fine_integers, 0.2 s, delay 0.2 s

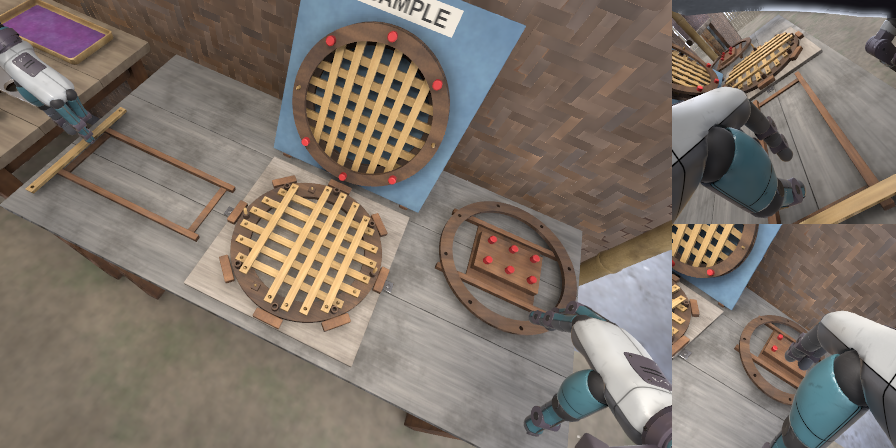R 553 -359 276, 0 0 -100, 100 0 0, 119, tips 21 -14 152, 30 130 154, 6 130 155. L 706 608 93, 0 -10 -99, 4 99 -10, 9, tips 29 -41 154, 30 -90 158, 7 -50 81. Base. Camera 386 -57 729, 48 7 -87, 37 -92 13
55342,-35935,27647,-22218,-22210,-3,11900,2132,-1359,15191,2993,12959,15360,576,13026,15451,70648,60830,9253,573,31357,-1599,929,2912,-4057,15390,3016,-9029,15807,729,-5024,8051,0,0,0

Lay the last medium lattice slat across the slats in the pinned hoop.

55380,-35941,27683,-22216,-22206,-17,11900,2125,-1353,15192,2996,12954,15362,572,13023,15453,70820,64226,6037,648,31404,-1343,942,2959,-4094,15402,3020,-9047,15809,730,-5031,8051,0,-7,-1
